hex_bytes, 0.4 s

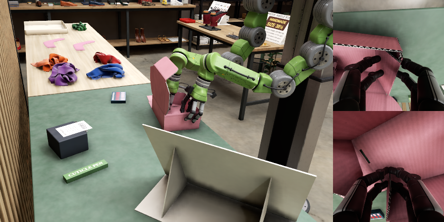R 19 616 1329, -21 98 2, -11 -1 -99, 0, tips 18 -3 145, 18 6 146, -18 6 145, -18 -6 146. L 116 580 1156, -32 94 -10, 34 2 -94, 33, tips 18 24 146, 18 -25 146, -18 -18 144, -18 21 145. Base. Camera 637, 2 43 90, 100 -4 0

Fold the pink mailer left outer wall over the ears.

7FC7FE804800800800FFD80080080080080080080080080080080B7F47F282282B7F381581FE098037947CD8008AC7BF8008A97B380074E7A8800800800
